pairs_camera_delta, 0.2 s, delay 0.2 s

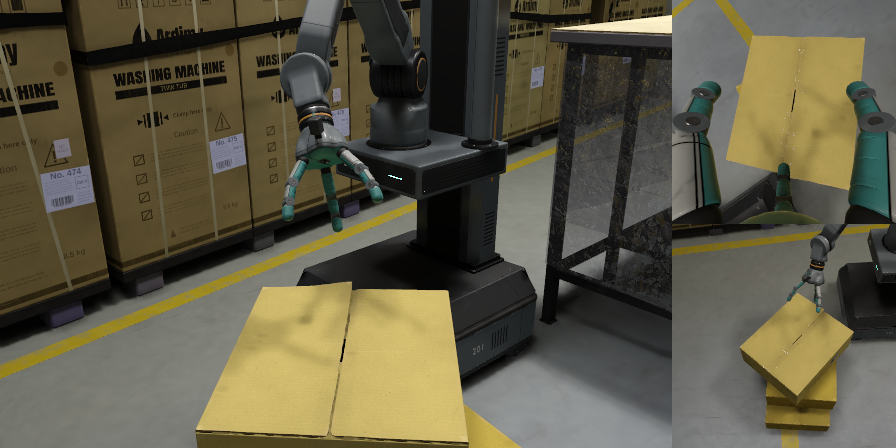R -4 -21 1033, 19 94 -28, -82 31 49, 142, tips 0 -82 147, 71 41 147, -71 41 147. Camera 1008, -3 -93 -36

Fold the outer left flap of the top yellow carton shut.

done
